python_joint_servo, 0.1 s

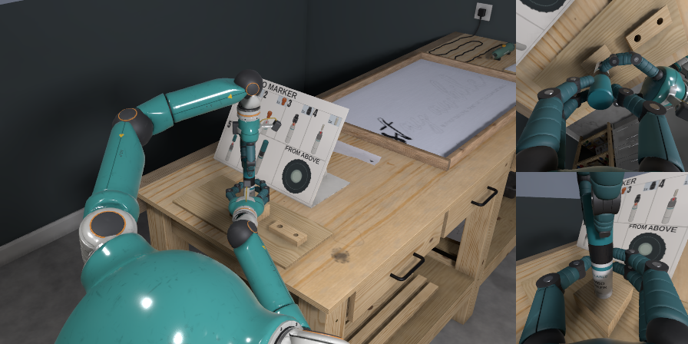R joints 68 -12 -38 80 -30 -42 134, 576 286 110, 82 57 -5, 57 -82 0, 25, tips 0 -22 145, 12 20 146, -12 21 146. L joints 119 70 -77 76 -77 100 -102, 581 288 168, 1 1 -100, -72 -69 -1, 22, tips 0 20 145, 12 -19 146, -12 -20 146. Torso joints 405. Camera -430 -521 914, 68 53 -51, 61 -79 0
right.servo_j([1.187, -0.215, -0.667, 1.388, -0.522, -0.734, 2.341])
right.gripper.move(0.025)
right.move_thumb(0.000, -0.022, 0.145)
right.move_index(0.012, 0.020, 0.146)
right.move_middle(-0.012, 0.021, 0.146)
left.servo_j([2.084, 1.214, -1.337, 1.325, -1.351, 1.754, -1.784])
left.gripper.move(0.022)
left.move_thumb(0.000, 0.020, 0.145)
left.move_index(0.012, -0.019, 0.146)
left.move_middle(-0.012, -0.020, 0.146)
torso.move(0.405)

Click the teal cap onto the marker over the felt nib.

right.servo_j([1.192, -0.215, -0.667, 1.386, -0.520, -0.735, 2.339])
right.gripper.move(0.010)
right.move_thumb(0.000, 0.007, 0.131)
right.move_index(0.012, -0.001, 0.137)
right.move_middle(-0.012, -0.002, 0.136)
left.servo_j([2.077, 1.212, -1.340, 1.323, -1.352, 1.752, -1.787])
left.gripper.move(0.008)
left.move_thumb(0.000, 0.004, 0.139)
left.move_index(0.012, -0.007, 0.143)
left.move_middle(-0.012, -0.007, 0.142)
